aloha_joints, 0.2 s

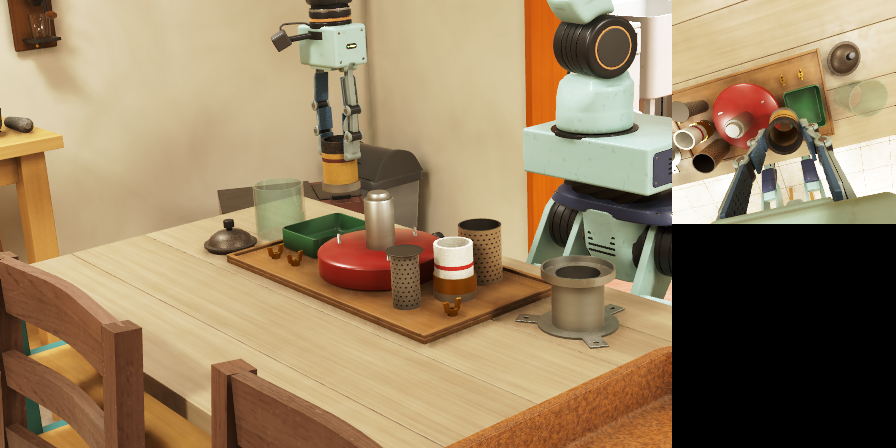R joints 16 22 4 96 -1 62 -10, 513 -103 189, 1 1 -100, -2 -100 -1, 53. Torso joints 349. Base. Camera 1494 1187 547, -57 -77 -29, -79 61 -7
[0.273, 0.388, 0.075, 1.674, -0.024, 1.076, -0.176, 0.38, 0.349, 0.000, 0.000, 0.000]

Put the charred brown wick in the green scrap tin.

[0.328, 0.430, 0.057, 1.706, -0.024, 0.995, -0.246, 0.34, 0.349, 0.000, 0.000, 0.000]
